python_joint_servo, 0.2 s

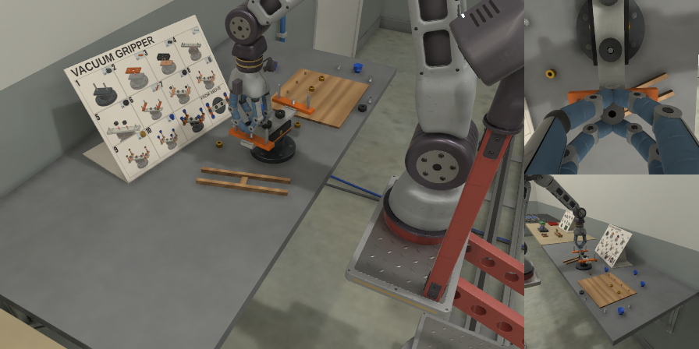R joints -3 11 120 0 48 -168, 723 22 137, 0 0 -100, -99 16 0, 0, tips 19 -4 146, 18 7 146, -18 6 146, -18 -5 146. Torso joints 379. Base. Camera 270 809 750, 36 -67 -65, -88 -47 0
arm.servo_j([-0.052, 0.194, 2.100, -0.001, 0.843, -2.930])
arm.gripper.move(0.000)
arm.move_thumb(0.019, -0.004, 0.146)
arm.move_index(0.018, 0.007, 0.146)
arm.move_middle(-0.018, 0.006, 0.146)
arm.move_ring(-0.018, -0.005, 0.146)
torso.move(0.379)
base.move(0.000, 0.000, 0.000)

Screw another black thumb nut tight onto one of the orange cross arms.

arm.servo_j([-0.053, 0.206, 2.111, -0.003, 0.822, -2.927])
arm.move_thumb(0.018, 0.005, 0.141)
arm.move_index(0.018, -0.008, 0.138)
arm.move_middle(-0.018, -0.008, 0.139)
arm.move_ring(-0.018, 0.010, 0.138)
